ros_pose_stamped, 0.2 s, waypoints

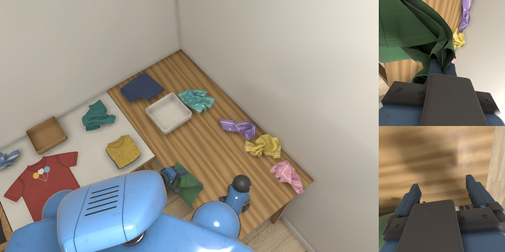R 351 -318 892, 0 0 -100, -76 -65 0, 94. L 438 -56 985, 56 -57 -60, 42 -42 80, 9. Base. Camera -149 -208 2378, 52 9 -85, 10 -99 -5
right_pose: {position: {x: 0.3508, y: -0.3180, z: 0.8922}, orientation: {x: 0.907, y: -0.420, z: 0.000, w: 0.001}}
right_gripper: {position: 0.0940}
left_pose: {position: {x: 0.4383, y: -0.0558, z: 0.9853}, orientation: {x: 0.827, y: 0.339, z: 0.169, w: 0.416}}
left_gripper: {position: 0.0091}
base: {forward: 0.0000, left: 0.0000, turn_left: 0.000}

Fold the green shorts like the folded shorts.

right_pose: {position: {x: 0.3507, y: -0.3180, z: 0.8922}, orientation: {x: 0.908, y: -0.420, z: 0.000, w: 0.002}}
left_pose: {position: {x: 0.4428, y: -0.0565, z: 0.9963}, orientation: {x: 0.829, y: 0.345, z: 0.171, w: 0.406}}
left_gripper: {position: 0.0002}
base: {forward: 0.0000, left: -0.0001, turn_left: 0.000}
